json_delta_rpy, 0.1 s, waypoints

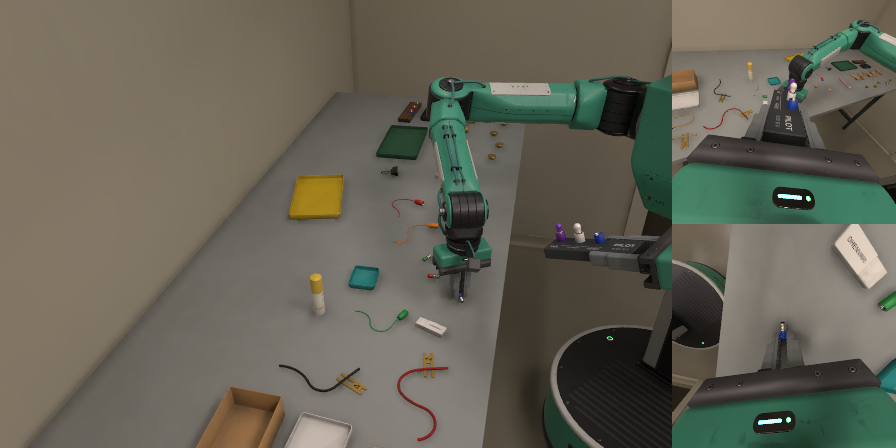R 608 -213 13, 0 -1 -100, 93 -37 0, 9. L 621 92 303, 14 -92 -37, -99 -15 0, 43. Camera 1309 458 832, -43 -71 -55, -83 55 -7

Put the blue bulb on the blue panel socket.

{"right": {"position": {"x": 0.2, "y": -0.6, "z": 12.5}, "rotation": {"roll": 0.3, "pitch": 0.2, "yaw": 0.8}, "grip": 0.00}, "left": {"position": {"x": -0.1, "y": 0.1, "z": 0.2}, "rotation": {"roll": 0.3, "pitch": -0.1, "yaw": -0.1}, "grip": 0.30}}
